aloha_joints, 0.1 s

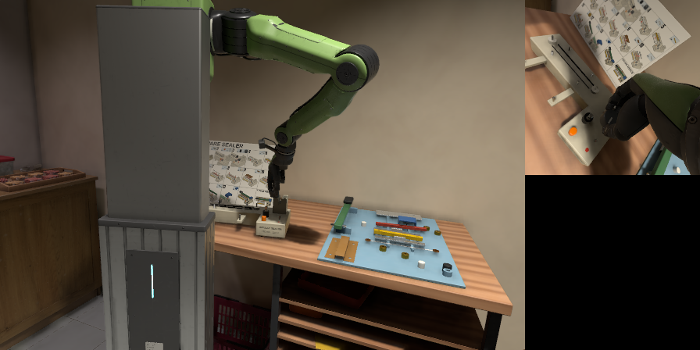R joints -64 59 132 -34 48, 185 -283 966, -10 -2 -99, 97 22 -10, 24, tips 15 27 124, 24 66 125, 6 66 125, -10 43 56. Torso joints 900. Base. Camera -882 -305 1235, 98 6 -20, 7 -100 4
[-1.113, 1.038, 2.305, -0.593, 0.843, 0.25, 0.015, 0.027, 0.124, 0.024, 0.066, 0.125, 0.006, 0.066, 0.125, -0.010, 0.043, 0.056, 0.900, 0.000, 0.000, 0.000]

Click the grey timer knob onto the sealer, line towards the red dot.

[-1.121, 1.016, 2.248, -0.540, 0.859, 0.09, 0.015, 0.036, 0.123, 0.024, 0.063, 0.124, 0.006, 0.062, 0.124, -0.010, 0.043, 0.056, 0.900, 0.000, 0.000, 0.001]
